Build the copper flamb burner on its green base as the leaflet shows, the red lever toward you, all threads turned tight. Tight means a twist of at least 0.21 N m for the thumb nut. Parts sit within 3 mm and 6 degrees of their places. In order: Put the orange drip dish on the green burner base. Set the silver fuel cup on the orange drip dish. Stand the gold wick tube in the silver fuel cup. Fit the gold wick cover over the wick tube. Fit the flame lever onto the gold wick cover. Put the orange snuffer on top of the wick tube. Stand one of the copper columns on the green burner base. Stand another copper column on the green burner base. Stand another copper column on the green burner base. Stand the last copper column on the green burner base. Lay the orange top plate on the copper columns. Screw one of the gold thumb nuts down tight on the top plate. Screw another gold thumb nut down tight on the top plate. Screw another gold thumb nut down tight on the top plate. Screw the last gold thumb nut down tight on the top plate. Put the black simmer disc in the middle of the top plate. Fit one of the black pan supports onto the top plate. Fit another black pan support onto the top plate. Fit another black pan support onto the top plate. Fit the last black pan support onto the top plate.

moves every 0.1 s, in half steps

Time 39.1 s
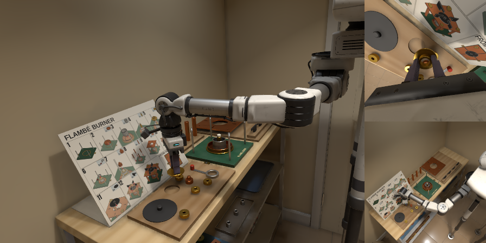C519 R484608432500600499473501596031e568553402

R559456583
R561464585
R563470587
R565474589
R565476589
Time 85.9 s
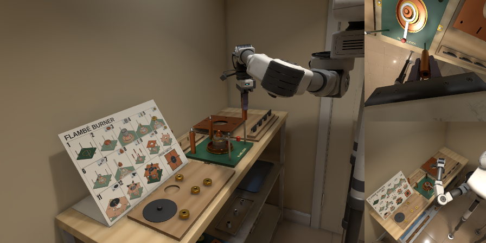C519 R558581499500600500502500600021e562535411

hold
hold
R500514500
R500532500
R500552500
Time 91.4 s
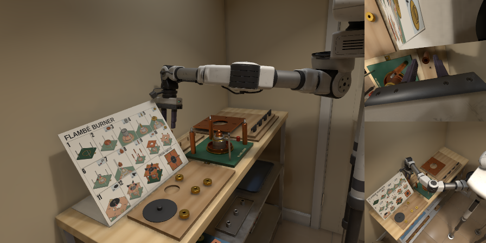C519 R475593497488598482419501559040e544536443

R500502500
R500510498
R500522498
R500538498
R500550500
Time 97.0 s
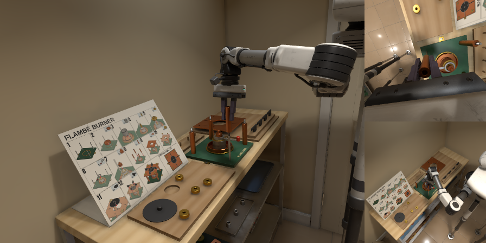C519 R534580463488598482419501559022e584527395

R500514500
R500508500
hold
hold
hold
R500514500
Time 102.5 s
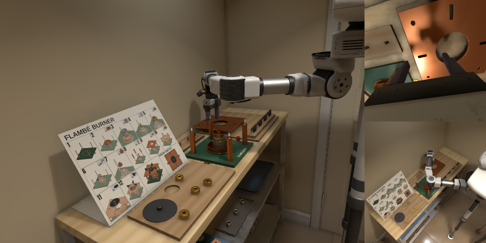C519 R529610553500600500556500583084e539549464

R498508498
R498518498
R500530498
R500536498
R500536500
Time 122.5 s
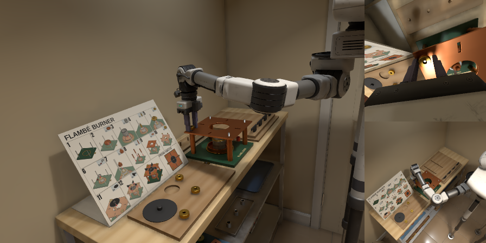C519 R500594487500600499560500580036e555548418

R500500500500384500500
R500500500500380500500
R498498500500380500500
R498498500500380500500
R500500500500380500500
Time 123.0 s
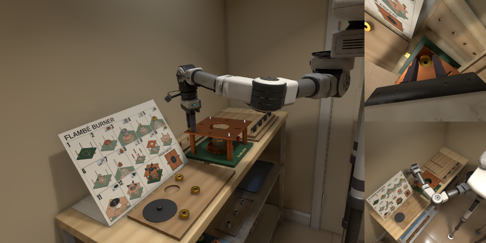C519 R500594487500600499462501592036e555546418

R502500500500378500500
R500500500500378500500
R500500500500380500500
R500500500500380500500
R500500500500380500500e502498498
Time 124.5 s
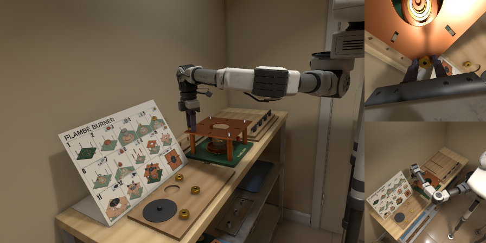C519 R500594487501600500541499409036e556538418

R500498500498380500500
R500500500500380500500
R500500500500378500500e502486502
R500500500500386500464
R500500500500426500500
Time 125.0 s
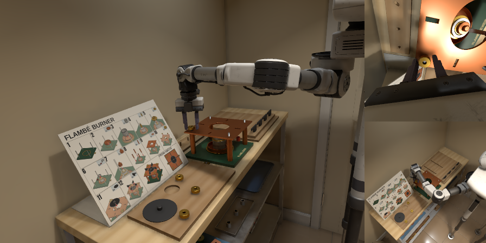C519 R500594487501600499599499490036e557533419

R500500500500470500500
hold
hold
hold
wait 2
R502500500500548498500
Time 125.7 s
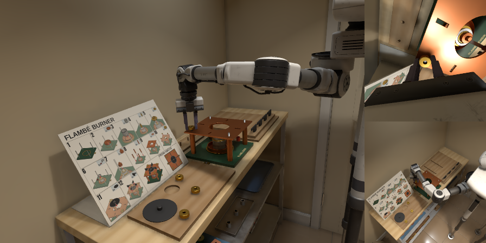C519 R500594487500600499600500503028e557532419

R502500500500596498500
R502500500500620500500
R502500500500622500500
R504500500500622498500
R504500500500622500500
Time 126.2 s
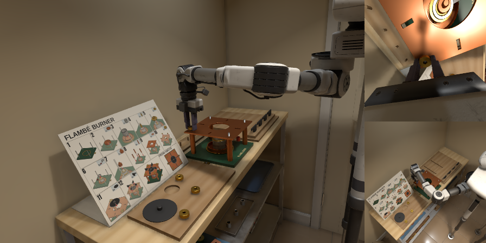C519 R499594488500600500562499421028e556536418

R504500500500622500500
R504500498498624498500
R504500498498624498500
R504500498500622500500e496522500
R504500498500622500500
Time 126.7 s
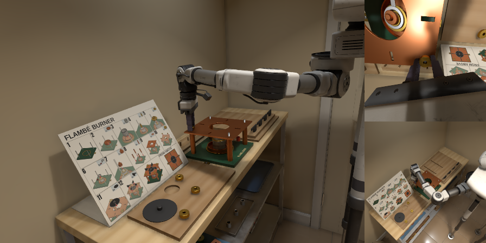C519 R499594488500600500471500404028e555540418

R504500498498622500500
R504500498498622500500
R504500498498622500500
R502500498498624500500
R502500498498624500500
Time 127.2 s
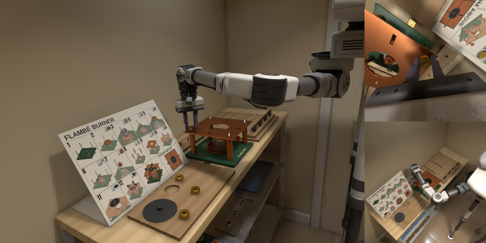C519 R500594488500600500401500489028e555543418

R502500498498622500500
R502500498500622500500
R502500498500622500500
R502500498500622500500
R502500498500622500500
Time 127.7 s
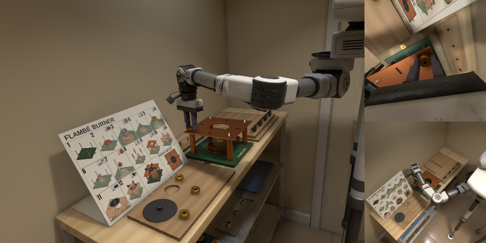C519 R500594488500600500441501581028e555545418

R502500498500622500500
R502500498500622500500
R502500498500624500500
R502500498500624500500e500514498
R502500498500614500510
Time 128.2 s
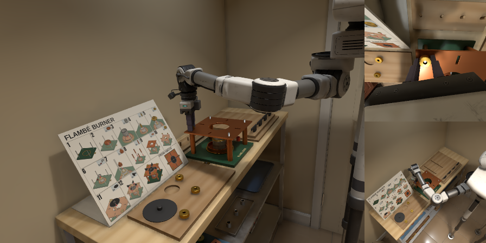C519 R500594488501600499542500591028e554547418

R502500498500574500508
R502500498500532500500
hold
R500500500500494500500
R500500500500454500500
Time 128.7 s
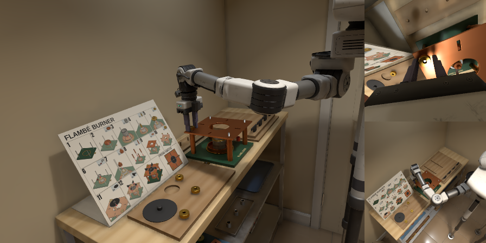C519 R500594487501600499569500573036e555548418

R500500500500410500500
R500500500500384500500
R500500500500380500500
R500500500500380500500
R500500500500380500500e500500500
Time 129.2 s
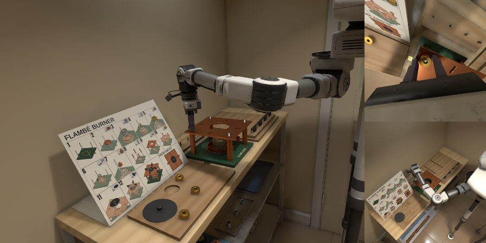C519 R500594487500600499494501600036e555546418

R500500500500378500500
R500500502500378500500
R500498500500380500500
R500500500500380500500
R500500500500380500500
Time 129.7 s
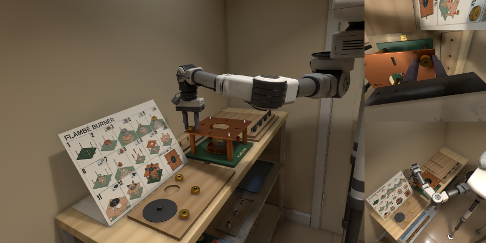C519 R500594487500600499406501534036e555545418

R500500500500380500500
R500500500500380500500
R500500500500380500500
R500500500500380500500e500498500
R500500500500378500500
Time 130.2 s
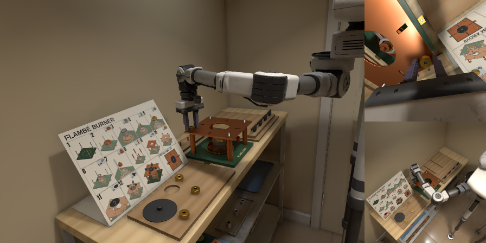C519 R500594487501600499424500435036e555542418

R500500500500378500500
R498500500500380502500
R500500500500380500500
R500500500500380500500
R500500500500380500500
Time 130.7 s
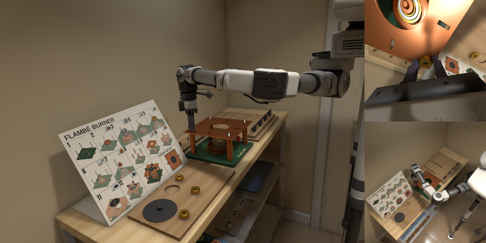C519 R500594487501600499520499402036e556539418

R500500500500380500500
R500500500500380500500
R500500500500378500500e502486502
R500500500500378500500
R500500500500388500464
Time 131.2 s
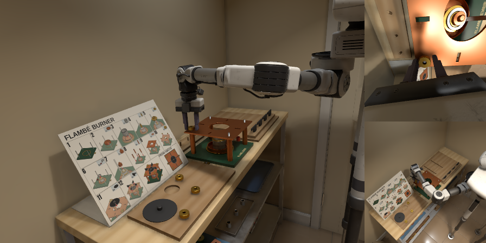C519 R500594487500600500595499469036e556535418

R500498500500428500500
R500500500500470500500
hold
hold
hold
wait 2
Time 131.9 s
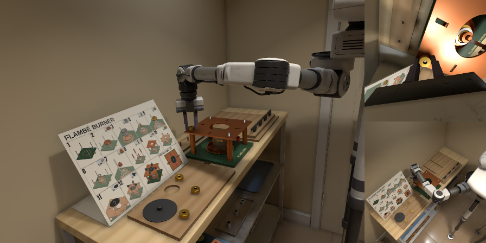C519 R500594487500600500600500502028e557533418

R502500500498548498500
R502500500498594498500
R502500500500620500500
R504500500500622498500
R504500500500622498500
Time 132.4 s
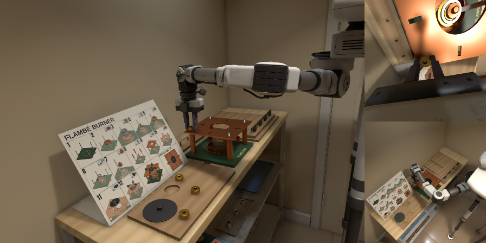C519 R499594487500600499576499435028e556536418

R504500500500622498500e496524498
R504500500500622498500
R504500500500622498500
R504500498500622500500
R504500498500624500500
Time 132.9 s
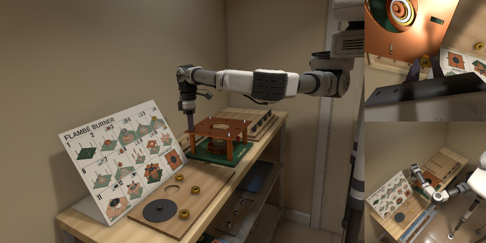C519 R499594488500600500481500402028e555540418

R504500498498624498500
R504502498498622498500
R504502498498622498500
R504502498498622500500
R504502498500622500500
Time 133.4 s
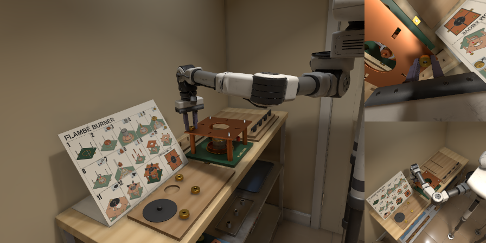C519 R499594488500600499409500459028e555543418

R502502498500622500500
R502500498498622500500
R502500498498622500500e500516498
R502502498500622500500
R502502498500622500500
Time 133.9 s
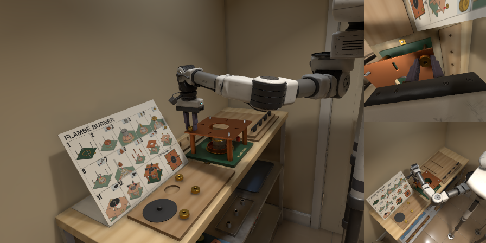C519 R500594488500600500426500567028e555546418

R502502498500622500500
R502502498500624500500
R502502498500624500500
R502502498500622500500
R502502498498622500500
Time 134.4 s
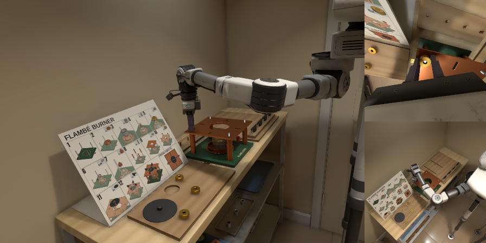C519 R500594488500600500522500598028e555547418

R502502498498614500510
R502502498500576500508
hold
hold
R500500500
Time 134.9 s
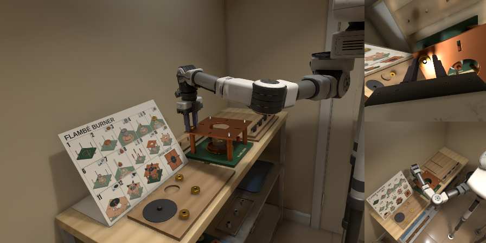C519 R500595487500600500569500572036e555548418

hold
R500500500498494500500
R500500500498454500500
R500500500500410500500
R500500500500384500500e500500500
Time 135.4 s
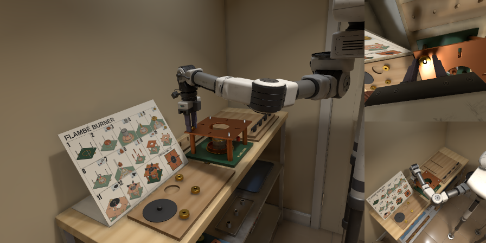C519 R500595488500600499544501590036e554547418

R500500500500380500500
R500500500500380500500
R500500500500380500500
R500500500500380500500
R500500500500380500500
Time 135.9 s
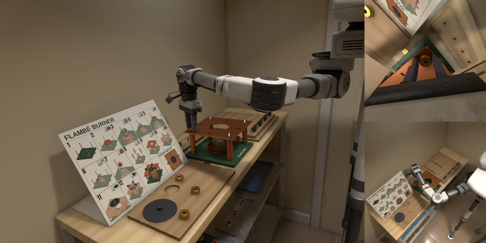C519 R500595488501600499444501583036e555546418

R500500500500380500500
R500500500500378500500e500498500
R500500500500378500500
R500500500500380500500
R500500500500380502500
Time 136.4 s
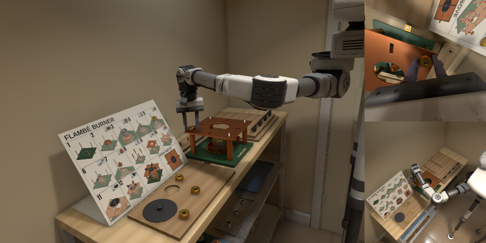C519 R500595487501600499400501492036e555544418

R500498500500380502500
R500500500500380500500
R500500500500380500500
R500500500500380500500e502494498
R500500500500380500500
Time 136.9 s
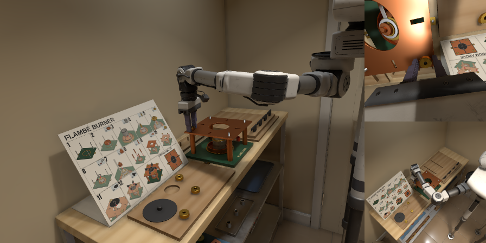C519 R500595487500600499449499414036e555541418

R500500500500378500500
R500500500500378500500
R500500500500380500500
R500500500500380500500
R500500500500380500500
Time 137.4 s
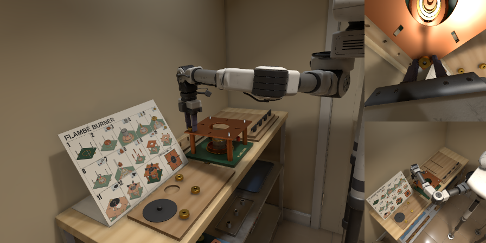C519 R500595487501600499558499419036e556538418

R500500500500380500500e502486502
R500500500500380500500
R500500500500386500464
R500498500500426500500
R500500500500470500500
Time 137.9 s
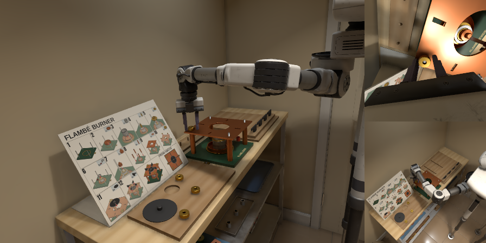C519 R500595487500600499600500499036e557533418

hold
hold
hold
hold
hold
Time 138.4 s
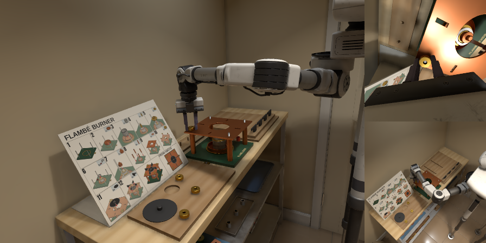C519 R500595487500600500600500502028e557533418

hold
hold
R502500500500546500500
R502500500500594500500
R502500500498620500500e496522498
R502500500498622500500
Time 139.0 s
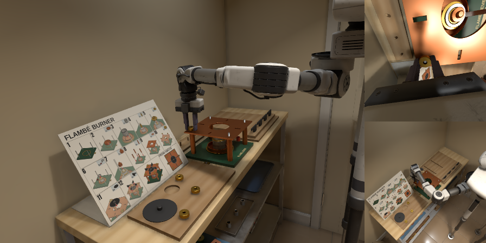C519 R499595487500600499583499444028e556536418

R504500500500622500500
R504500500500622498500
R504500500500624498500
R504500500500624498500
R504500498500622498500
